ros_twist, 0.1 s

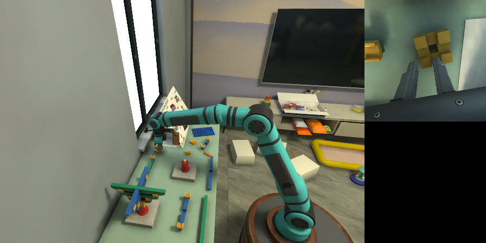R 899 -109 788, 1 -4 -100, 28 -96 5, 25. Camera 467 758 1639, 25 -79 -56, -95 -30 -2

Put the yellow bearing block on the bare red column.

twist: {linear: {x: 0.006, y: 0.003, z: -0.015}, angular: {x: 0.00, y: 0.00, z: 0.00}}
gripper: {position: 0.025}
